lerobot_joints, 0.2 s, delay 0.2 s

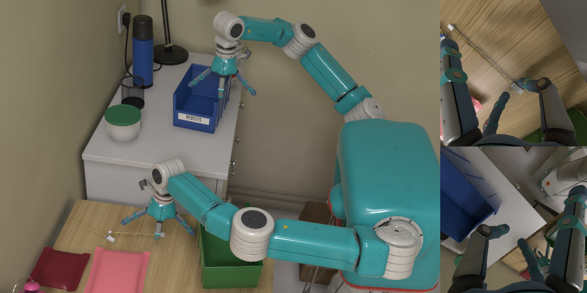R joints 122 60 -84 75 -63 106 134, 514 -246 291, 0 0 -100, 0 100 0, 24, tips 0 -18 123, 96 0 109, 0 19 123, -96 0 109. L joints 95 25 -75 50 -94 84 -39, 632 101 22, 11 2 -99, 10 -100 -1, 24, tips 0 19 123, 96 0 108, 0 -19 123, -96 0 108. Torso joints 265. Camera 439 1081 1068, 4 -80 -59, -99 -11 9
{"right_j1.pos": 122.2, "right_j2.pos": 60.2, "right_j3.pos": -83.5, "right_j4.pos": 75.4, "right_j5.pos": -63.1, "right_j6.pos": 105.8, "right_j7.pos": 133.9, "right_grip.pos": 19, "right_thumb_x.pos": 0.0, "right_thumb_y.pos": -18.4, "right_thumb_z.pos": 123.3, "right_index_x.pos": 96.3, "right_index_y.pos": 0.0, "right_index_z.pos": 108.5, "right_middle_x.pos": 0.0, "right_middle_y.pos": 18.6, "right_middle_z.pos": 123.3, "right_ring_x.pos": -96.3, "right_ring_y.pos": 0.0, "right_ring_z.pos": 108.5, "left_j1.pos": 94.8, "left_j2.pos": 24.7, "left_j3.pos": -74.8, "left_j4.pos": 50.4, "left_j5.pos": -94.4, "left_j6.pos": 84.4, "left_j7.pos": -39.4, "left_grip.pos": 19, "left_thumb_x.pos": 0.0, "left_thumb_y.pos": 19.0, "left_thumb_z.pos": 123.1, "left_index_x.pos": 96.2, "left_index_y.pos": 0.0, "left_index_z.pos": 108.4, "left_middle_x.pos": 0.0, "left_middle_y.pos": -18.6, "left_middle_z.pos": 123.2, "left_ring_x.pos": -96.2, "left_ring_y.pos": 0.0, "left_ring_z.pos": 108.4, "t1.pos": 264.9}

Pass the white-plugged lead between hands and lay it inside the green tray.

{"right_j1.pos": 122.1, "right_j2.pos": 60.2, "right_j3.pos": -83.5, "right_j4.pos": 75.4, "right_j5.pos": -63.1, "right_j6.pos": 105.8, "right_j7.pos": 133.9, "right_grip.pos": 19, "right_thumb_x.pos": 0.0, "right_thumb_y.pos": -18.5, "right_thumb_z.pos": 123.3, "right_index_x.pos": 97.1, "right_index_y.pos": 0.0, "right_index_z.pos": 107.8, "right_middle_x.pos": 0.0, "right_middle_y.pos": 18.9, "right_middle_z.pos": 123.4, "right_ring_x.pos": -97.1, "right_ring_y.pos": 0.0, "right_ring_z.pos": 107.8, "left_j1.pos": 94.1, "left_j2.pos": 24.9, "left_j3.pos": -75.1, "left_j4.pos": 51.8, "left_j5.pos": -94.8, "left_j6.pos": 84.0, "left_j7.pos": -36.4, "left_grip.pos": 19, "left_thumb_x.pos": 0.0, "left_thumb_y.pos": 19.0, "left_thumb_z.pos": 123.1, "left_index_x.pos": 96.7, "left_index_y.pos": 0.0, "left_index_z.pos": 108.5, "left_middle_x.pos": 0.0, "left_middle_y.pos": -18.9, "left_middle_z.pos": 122.9, "left_ring_x.pos": -96.7, "left_ring_y.pos": 0.0, "left_ring_z.pos": 108.5, "t1.pos": 264.9}
